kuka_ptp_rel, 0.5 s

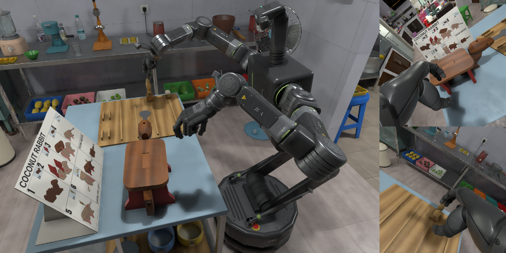R joints 129 44 -118 90 73 -95 125, 586 -357 208, 24 3 -97, 15 -99 1, 58, tips 15 10 125, 23 83 126, 6 83 125, -10 40 66, -21 40 59. L joints 110 70 -71 119 81 -83 51, 468 278 259, 7 -12 -99, -100 0 -7, 52, tips 15 -13 124, 24 -81 125, 7 -80 125, -10 -40 66, -22 -40 59. Torso joints 207. Base. Camera 593 939 772, -15 -80 -59, -98 19 -1

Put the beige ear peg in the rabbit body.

R: PTP_REL {A1 -0.58, A2 3.27, A3 -2.43, A4 -1.57, A5 -1.53, A6 2.40, A7 0.07}
R: GRIP(57.7)
L: GRIP(51.9)
